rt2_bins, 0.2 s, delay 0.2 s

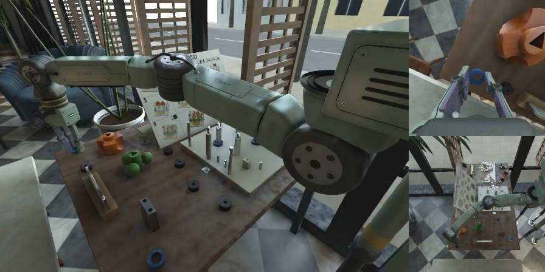R 850 289 41, 0 0 -100, -86 -50 0, 31. Base. Camera 162 317 422, 64 -55 -54, -66 -75 -1

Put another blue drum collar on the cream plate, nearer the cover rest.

0 120 118 142 128 128 128 207 128 128 128
